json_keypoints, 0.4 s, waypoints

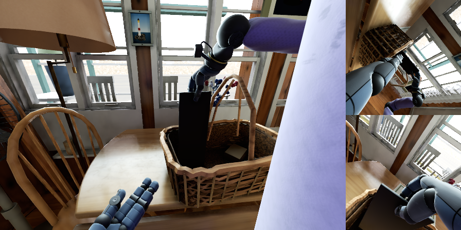R 410 -442 328, 8 12 -99, 81 -58 0, 3, tips 17 30 106, 26 48 107, 7 48 107. L 346 -113 251, 15 -50 85, -13 84 52, 26, tips 51 -88 63, 26 -130 85, 7 -130 85. Head -50 20. Camera 207 -73 410, 60 -72 -34, -77 -64 0
{"right": {"points": [401.1, -456.2, 446.7, 401.3, -435.7, 327.9, 419.6, -448.9, 327.8], "thumb": [16.8, 29.7, 105.6], "index": [26.3, 47.9, 106.9], "middle": [7.2, 47.9, 106.9]}, "left": {"points": [327.6, -53.0, 149.4, 342.9, -94.0, 263.4, 348.7, -132.7, 239.5], "thumb": [51.5, -88.3, 63.2], "index": [26.3, -129.7, 84.8], "middle": [7.2, -129.7, 84.8]}, "head": [-0.878, 0.349]}

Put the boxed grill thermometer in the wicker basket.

{"right": {"points": [401.1, -455.8, 445.9, 381.1, -420.9, 327.3, 439.5, -462.9, 326.9], "thumb": [16.8, 0.5, 105.0], "index": [26.3, 74.7, 106.4], "middle": [7.2, 75.2, 106.4]}, "left": {"points": [327.7, -53.0, 149.3, 342.9, -94.3, 263.3, 348.7, -132.6, 239.6], "thumb": [51.1, -88.5, 63.3], "index": [26.3, -129.9, 84.5], "middle": [7.2, -128.7, 84.7]}, "head": [-0.878, 0.347]}
